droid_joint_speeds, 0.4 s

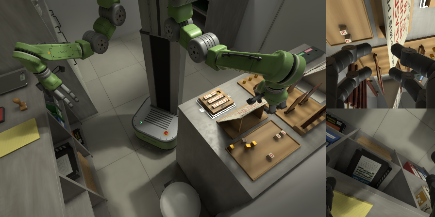R joints 7 -6 56 66 111 159 13, 503 -251 119, 0 0 -100, 0 100 0, 126, tips 18 -74 147, 18 74 147, -18 74 147, -18 -74 147. L joints 59 -10 84 41 35 -151 37, 207 621 207, -38 20 -90, -67 -73 13, 24, tips 19 20 147, 18 -20 146, -18 -20 147, -18 20 147. Torso joints 728. Base. Camera 750 458 736, -52 -30 -80, -45 89 -4

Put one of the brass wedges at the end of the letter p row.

[0.00, 0.00, 0.00, 0.00, 0.00, 0.00, 0.00, 0.00, 0.000, 0.000, 0.000, 0.000, 0.000, 0.000, 0.000, 0.000, 0.000, 0.000, 0.000, 0.000, -0.12, 0.72, -0.87, -0.28, -0.40, 0.67, -0.13, 0.81, 0.000, 0.000, 0.000, 0.000, 0.000, 0.000, 0.000, 0.000, 0.000, 0.000, 0.000, 0.000, 0.000, 0.000, 0.000, 0.000]
